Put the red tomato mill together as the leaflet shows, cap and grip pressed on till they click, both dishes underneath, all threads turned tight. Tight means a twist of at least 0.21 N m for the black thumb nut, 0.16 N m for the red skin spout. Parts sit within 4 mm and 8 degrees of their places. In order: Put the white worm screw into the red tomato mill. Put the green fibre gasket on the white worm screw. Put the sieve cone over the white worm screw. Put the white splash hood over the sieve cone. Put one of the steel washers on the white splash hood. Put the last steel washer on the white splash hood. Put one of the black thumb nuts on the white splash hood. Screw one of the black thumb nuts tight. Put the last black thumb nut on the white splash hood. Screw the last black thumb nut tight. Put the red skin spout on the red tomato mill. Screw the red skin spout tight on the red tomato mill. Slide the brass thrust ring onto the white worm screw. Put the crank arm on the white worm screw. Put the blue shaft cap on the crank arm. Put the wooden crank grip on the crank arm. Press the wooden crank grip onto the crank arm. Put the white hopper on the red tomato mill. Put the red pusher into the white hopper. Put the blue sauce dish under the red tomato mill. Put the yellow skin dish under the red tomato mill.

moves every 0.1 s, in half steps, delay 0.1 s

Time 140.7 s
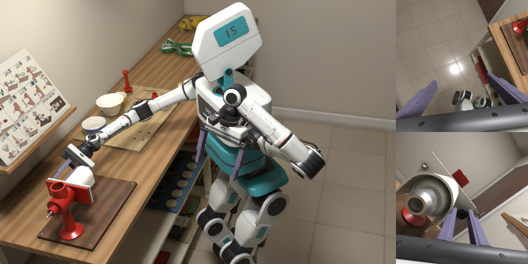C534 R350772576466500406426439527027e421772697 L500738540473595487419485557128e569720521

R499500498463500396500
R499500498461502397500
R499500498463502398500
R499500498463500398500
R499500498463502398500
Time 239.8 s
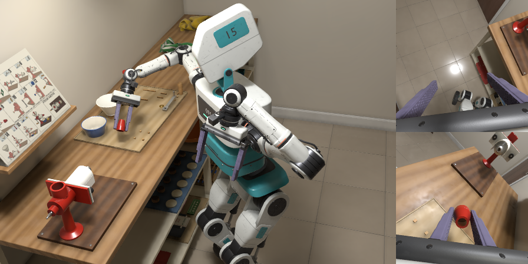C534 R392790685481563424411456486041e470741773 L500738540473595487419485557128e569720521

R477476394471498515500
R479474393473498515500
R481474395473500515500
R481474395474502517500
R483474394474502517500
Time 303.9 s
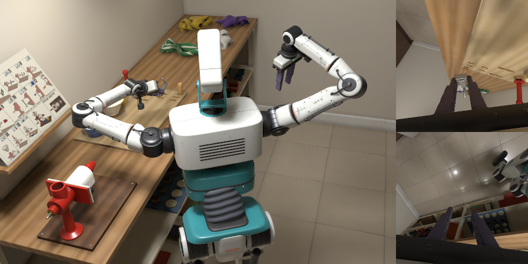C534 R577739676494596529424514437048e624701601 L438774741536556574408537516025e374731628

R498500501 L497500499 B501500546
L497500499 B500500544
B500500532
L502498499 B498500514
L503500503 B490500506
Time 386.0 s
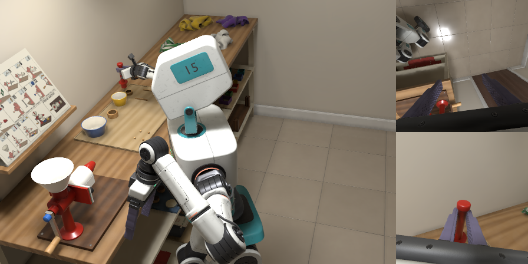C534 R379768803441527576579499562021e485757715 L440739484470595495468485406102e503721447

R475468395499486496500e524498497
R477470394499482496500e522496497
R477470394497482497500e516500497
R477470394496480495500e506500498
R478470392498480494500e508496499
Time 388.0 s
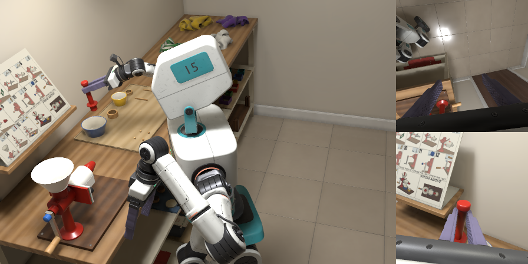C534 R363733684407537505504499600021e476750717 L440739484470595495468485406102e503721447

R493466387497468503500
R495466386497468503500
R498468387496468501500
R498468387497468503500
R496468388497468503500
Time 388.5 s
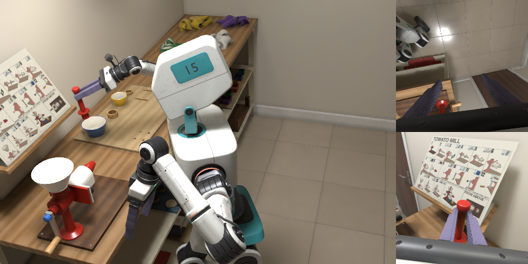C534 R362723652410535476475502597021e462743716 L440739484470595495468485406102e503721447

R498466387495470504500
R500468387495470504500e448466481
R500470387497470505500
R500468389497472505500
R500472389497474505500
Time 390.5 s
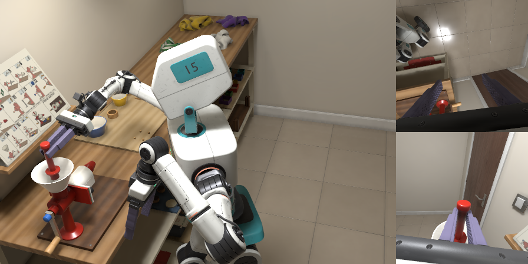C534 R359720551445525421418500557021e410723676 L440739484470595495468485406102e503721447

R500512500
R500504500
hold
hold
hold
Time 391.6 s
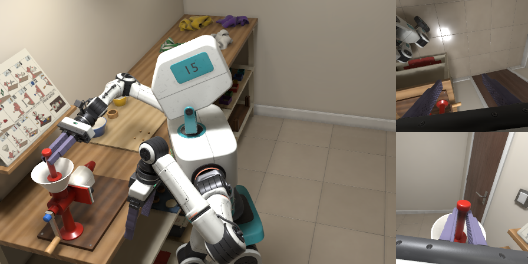C534 R359726551445526421418501557021e410725676 L440739484470595495468485406102e503721447

R500524500
R500530500
R500530500
R500528500
R500518500
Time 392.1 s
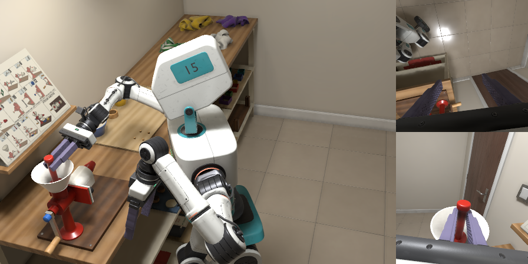C534 R359734551445526421418501557021e409729677 L440739484470595495468485406102e503721447

hold
hold
R500502500500500500521
hold
hold
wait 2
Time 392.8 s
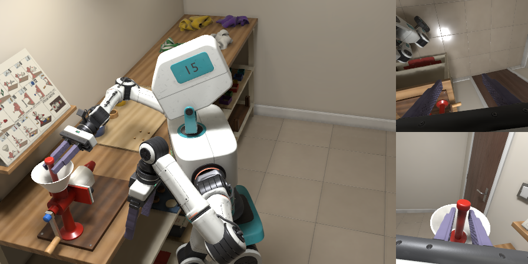C534 R359735551445525421418500557042e409731677 L440739484470595495468485406102e503721447

hold
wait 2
R512488517
R526476536
R536466554
R537468564502502499540
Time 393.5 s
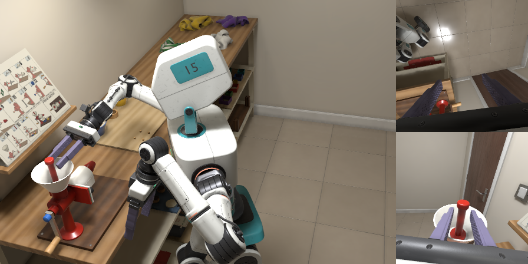C534 R363732556445525420418500557042e411730681 L440739484470595495468485406102e503721447

R525490578503504497540
R509516594503506495540
R492538601505512494540
R482552602506518492540
R479556599506520492540
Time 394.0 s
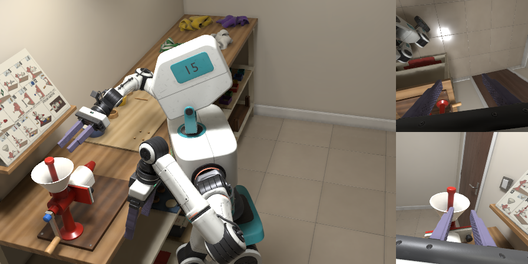C534 R366734580440529426423501563052e426732698 L440739484470595495468485406102e503721447

R479558599506522492540
R479558599505522494540
R479558599505522494526
R481558598503522495500
R485558599503522495500
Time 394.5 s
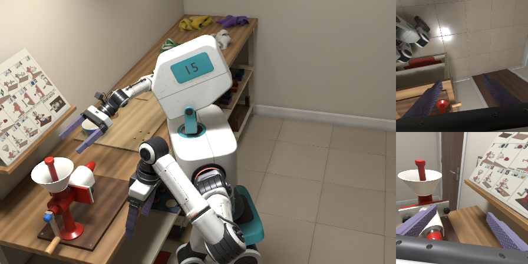C534 R360750608428536441437503578128e444740710 L440739484470595495468485406102e503721447

R488556600503524497500
R490554602501524497500
R495554602501524497500
R497552604502522499500e572514509 Le502500499
R502550604500522500500e572518502
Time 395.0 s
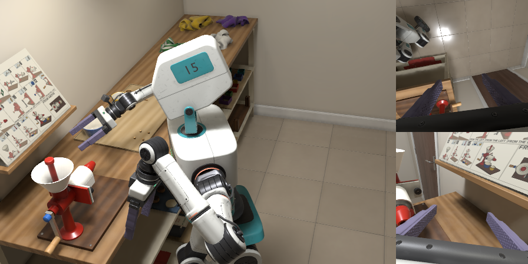C534 R358765636418538458456503590128e465744716 L440739484470595495468485406102e503721447

R506548605500524500500
R511548606501526497500
R514546605501524497500
R519542605502524499500e567510491
R526540607502526499500e567518487
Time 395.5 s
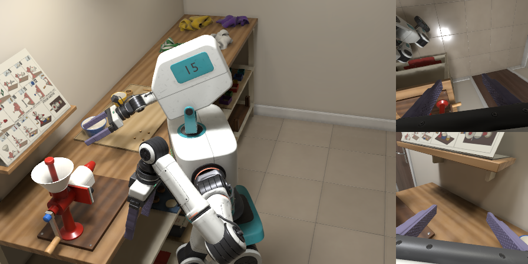C534 R360778665411539477476503597128e484747716 L440739484470595495468485406102e503721447

R529538606501526497500e565514486
R533536605501526497500e560510483
R538536606501526497500e557510480
R542534604501526497500e554508479
R545532601503522497500e550504478
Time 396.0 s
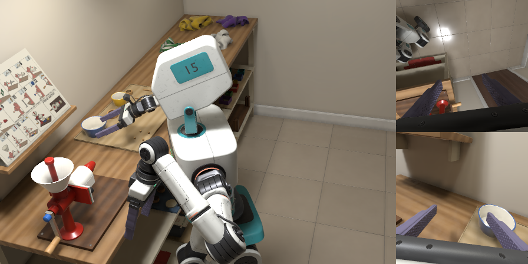C534 R369788694408540500501502600128e502750712 L440738484470595495468485406102e503721447

R542532600503520495500e540500481
R527534592501512497500
R508536577499506498500
R482532548
R464524520
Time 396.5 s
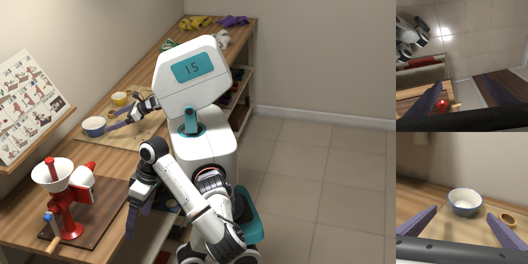C534 R376798718410542511513501599128e509748709 L440739484470595495468485406102e503721447

R474512504
R492502501
hold
hold
R482508502
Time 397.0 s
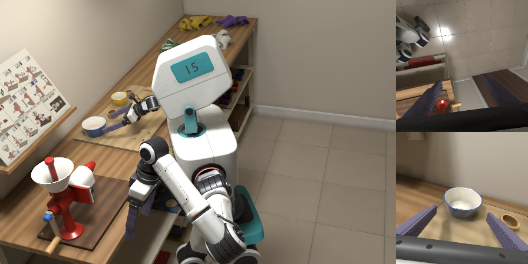C534 R371800719410543512513501599128e504751711 L440739484470595495468485406102e503721447

R465516503503500501500
R456520506
R452522507
R452524507e452528509
R454524506e454526506
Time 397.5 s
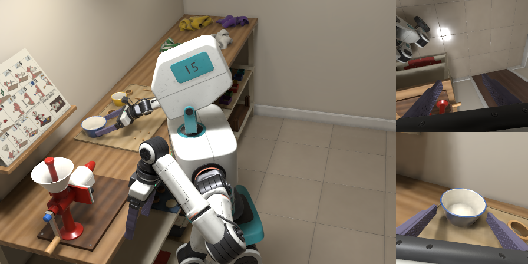C534 R361805720410542512513500599128e495756713 L440739484470595495468485406102e503721447

R458520505
R464516505
R480510504
hold
hold
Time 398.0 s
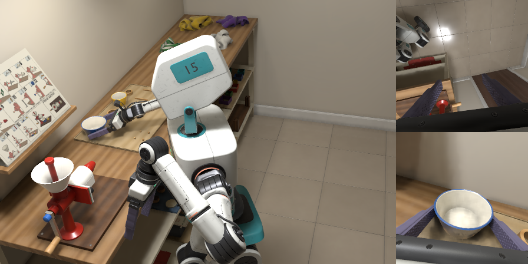C534 R352809722410542512513500599128e485760715 L440739484470595495468485406102e503721447

R500500500500502500460
R500500500500502500460
R500500500500500500460
R500500500500500500460
R500500500500500500490
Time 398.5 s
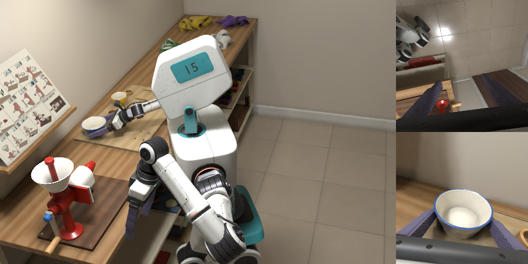C534 R352809722410542513514500599114e485760715 L440739484470595495468485406102e503721447

R500500500500500500490
R500500500500500500490
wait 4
R499478498
R501458491500498500500
R504446459500494500500
R507448431500490500500e513484500
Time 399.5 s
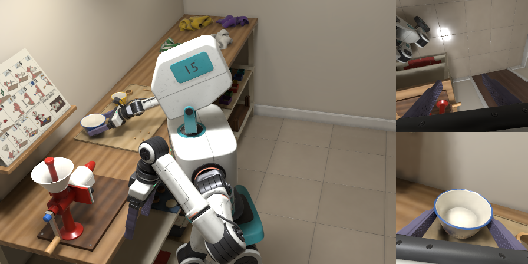C534 R352804720410542512513500599114e485757715 L440739484470595495468485406102e503721447

R509462409500484500500e510492499
R509478396502478499500e504490501
R509488390501474497500e499488503
R510494388499474498500
R509498388500474500500
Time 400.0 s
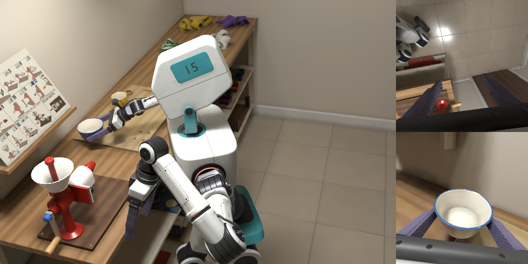C534 R355796693410544496495499600114e487753715 L440739484470595495468485406102e503721447

R509502388500474500500e480494504
R510502388497472499500e476496503
R510502388497472499500e470498503
R511504389500474500500
R511504389500472500500
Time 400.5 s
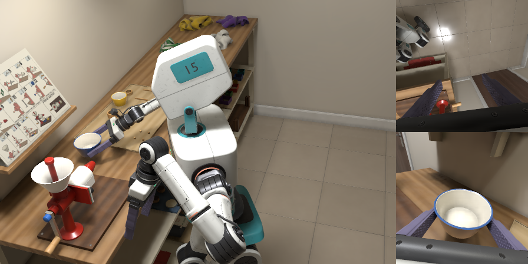C534 R358797662415545473470500595114e481752716 L440739484470595495468485406102e503721447

R510502388498472501500
R511504389498472501500
R511502389498472501500
R513502389498472501500
R513502389498472501500
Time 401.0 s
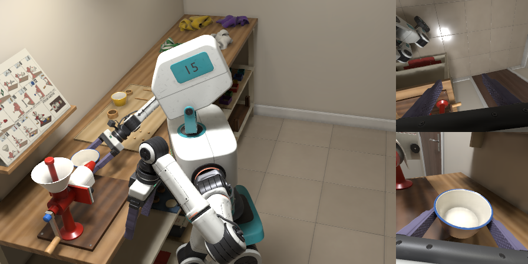C534 R361798632424544452446500584114e465748716 L440739484470595495468485406102e503721447

R515502390498472501500
R515500390499474503500e421494475 Le498500501
R516500392499474503500
R518502391498474501500
R517500394499476503500
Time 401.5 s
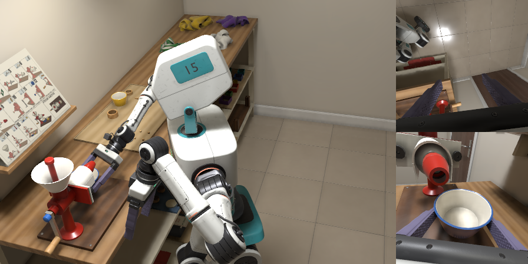C534 R365799601439543433427501568114e442745710 L440739484470595495468485406102e503721447

R518506400499480503500
R514512412499486503500
R510520440501492502500
R505524471
R501518491
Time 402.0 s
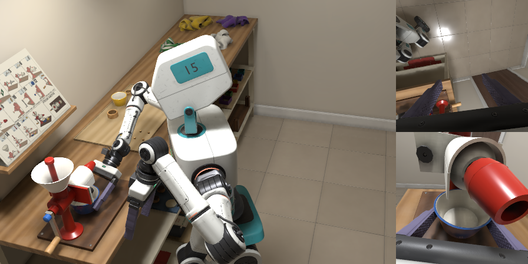C534 R369803579448542426418499557114e424748698 L440739484470595495468485406102e503721447

R501506497
R500500500
R500500500
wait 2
R503500501
R503502501499500498500
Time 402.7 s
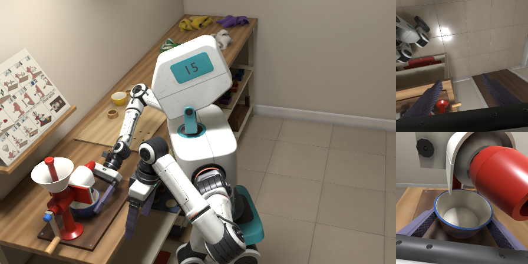C534 R369805578448542426418499557114e423751696 L440739484470595495468485406102e503721447

R501506502
R500508500
R502510499
R500510500
hold
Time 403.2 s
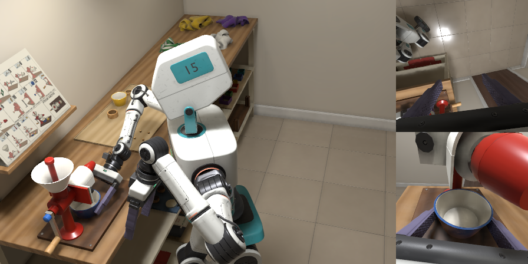C534 R369807578448542426418500557114e423752696 L440739484470595495468485406102e503721447

hold
R502502499499500498514
hold
hold
hold
R500500500500500500500
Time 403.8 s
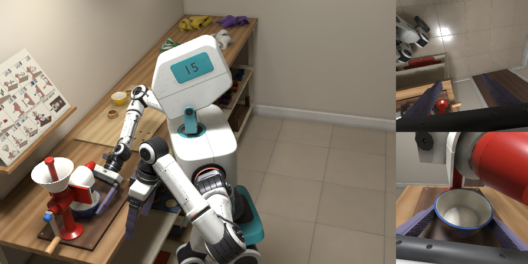C534 R369807578448542425418500557128e423752696 L440739484470595495468485406102e503721447

hold
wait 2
R512490517
R524480536
R535472552
R538468561500500500470
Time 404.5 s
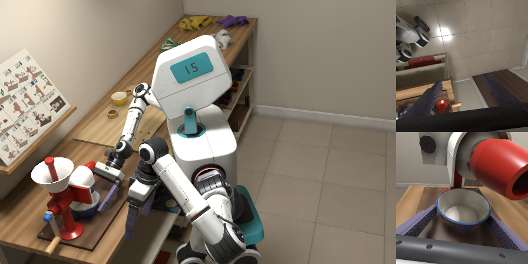C534 R372805582448542425418500557128e427751700 L440739484470595495468485406102e503721447

R532472574500502500500
R523482587500504500500
R508494598498510501500
R493502605496516501500
R487506611497522499500
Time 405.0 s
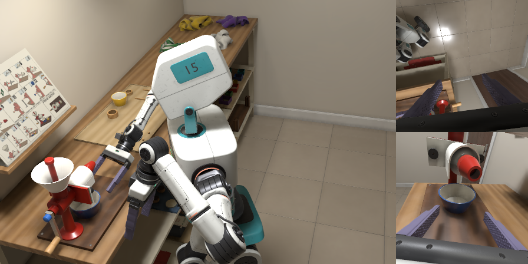C534 R379799604445541427420500561103e452746713 L440739484470595495468485406102e503721447

R488506613497524499500
R491506612498524501500
R491504612498524501500
R494502613500526500500
R498502614499526498500
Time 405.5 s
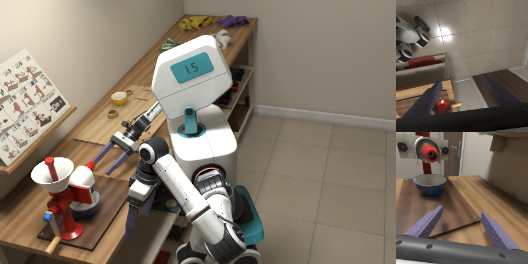C534 R376801634430539440435502576098e478744717 L440739484470595495468485406102e503721447

R500500613499526498500
R504500612501526497500
R507500613501526497500
R509498613502528499500e546476485
R509496615502528499500e541478485
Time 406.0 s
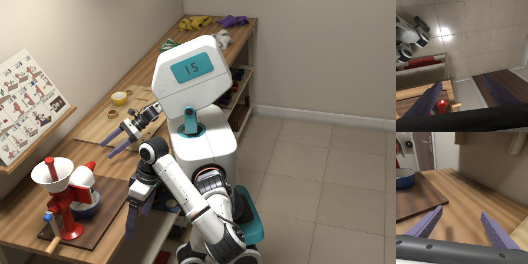C534 R377801665419541459456503590098e494737714 L440739484470595495468485406102e503721447

R513496613501526497500e541482485
R515496613501526497500e533486485
R517496614501528497500e531484486
R519496613501528497500e529488486
R519494613502528499500e524492488
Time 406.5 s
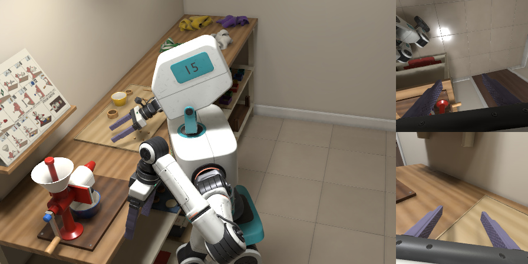C534 R380800697412543481480503598098e504731710 L440739484470595495468485406102e503721447

R521494611502528499500
R522496610502528499500
R523496612502526499500
R526494614502526499500
R525494612502526499500
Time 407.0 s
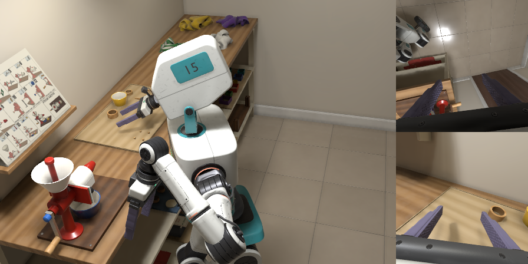C534 R386798728410544505506501600098e509729708 L440739484470595495468485406102e503721447

R525496612502528499500
R525498612501526502500
R523498612501526502500
R521500611501522502500
R516502608503518501500e467504515
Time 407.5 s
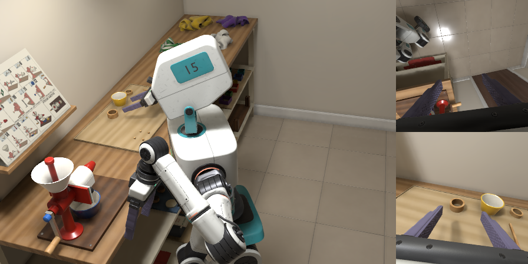C534 R393797759414543526530501596098e508730709 L440739484470595495468485406102e503721447

R500512599503512501500e448506521
R482518583501506502500
R467522555
R462520527
R476510510502502499500
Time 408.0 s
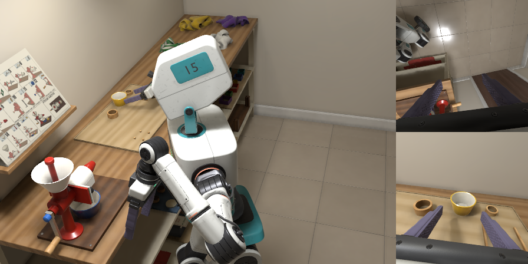C534 R391801783416542534538501593098e493733714 L440739484470595495468485406102e503721447

R492504502
hold
hold
R483508507
R465516515
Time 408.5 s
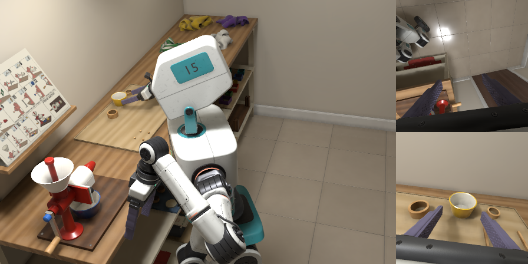C534 R388802784416542535538500592098e490735715 L440739484470595495468485406102e503721447

R453524517
R454524519
R457522518
R465518515
R480510509
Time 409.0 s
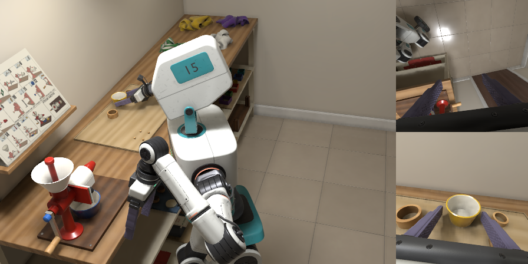C534 R377808789416542534538500592098e476741717 L440739484470595495468485406102e503721447

hold
R501498502
R500500500500500500460
R500500500500500500460
R500500500500500500460
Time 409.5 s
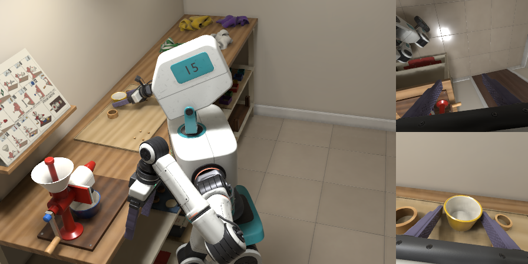C534 R374809790416542535538500592098e472742717 L440739484470595495468485406102e503721447

hold
R500500500500500500460
R500500500500500500490
R500500500500500500490
R500500500500500500490
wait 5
R499480498
R499458492
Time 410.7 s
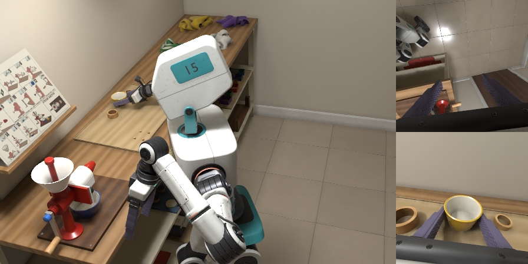C534 R374809790416542535538500592079e472742717 L440739484470595495468485406102e503721447

R498446461500494500500
R496448428500484500500
R494462403498476501500
R493478391499470503500
R493488385499468503500
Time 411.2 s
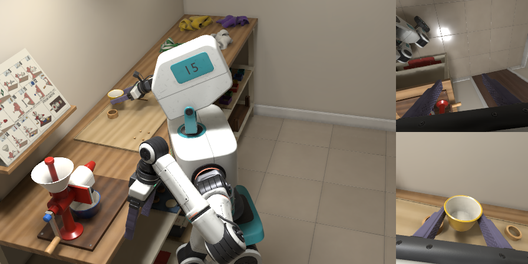C534 R373797773413543524527500596079e483733716 L440739484470595495468485406102e503721447

R495494384497466503500
R497498384497466503500
R498500383499466503500
R498502383499466503500
R501502384497466503500e503488497
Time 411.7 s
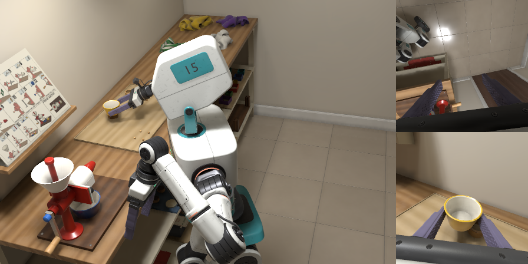C534 R372796741409541496496502600079e491730714 L440739484470595495468485406102e503721447

R501504384497466503500
R501504384499468503500
R503504384499468503500
R504502386499468503500
R504502387499468503500
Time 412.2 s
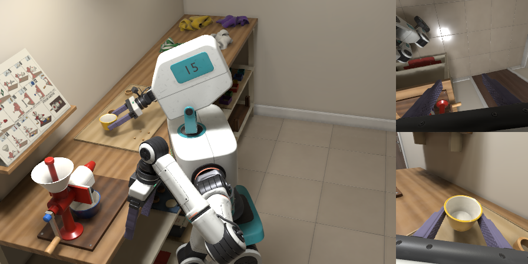C534 R373797709413538468467503594079e491728714 L440739484470595495468485406102e503721447

R506504387499468503500
R506504387499468503500
R506502387499468503500
R508502386499468503500
R509500388500470500500
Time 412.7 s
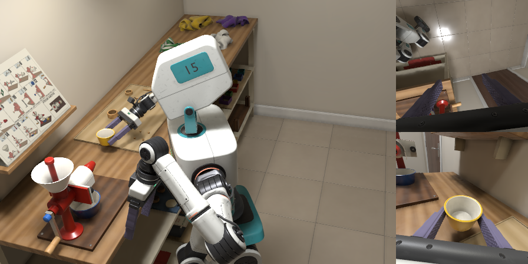C534 R375798678426536443440502580079e487730715 L440739484470595495468485406102e503721447

R509500388502470499500
R509500390502470499500
R507500391500470500500
R509500390502470499500
R509500390504470499500
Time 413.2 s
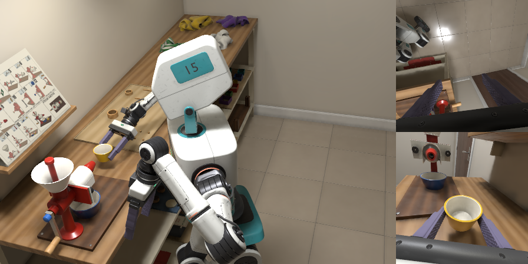C534 R377798647445537425420502560079e476732716 L440739484470595495468485406102e503721447

R510500392504472499500
R508502393504474499500
R507502395504474499500
R506508400504482499500
R503516409504490499500
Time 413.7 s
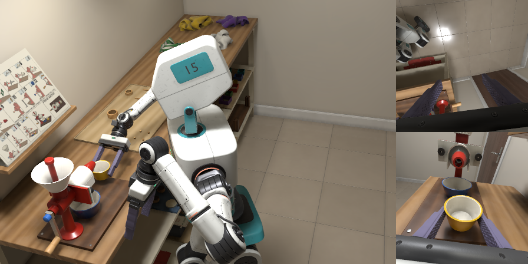C534 R379799618467541415407501537079e461742715 L440739484470595495468485406102e503721447

R502522439
R501524470500498500500
R501518489
R499510496
hold
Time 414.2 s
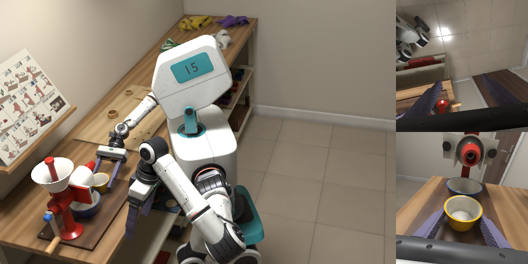C534 R380804606470542415406501534079e452752713 L440739484470595495468485406102e503721447

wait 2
R503500501
R503502501
R502506499
R500510500
R500510500
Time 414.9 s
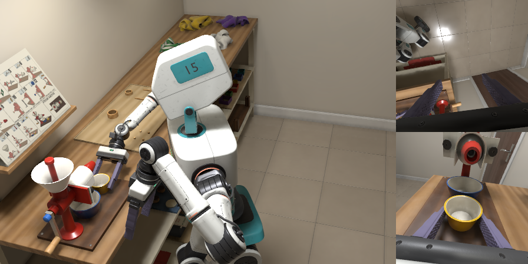C534 R380805606470542415406501534079e452752713 L440739484470595495468485406102e503721447

R500510500
hold
hold
R500502500500500500517
hold
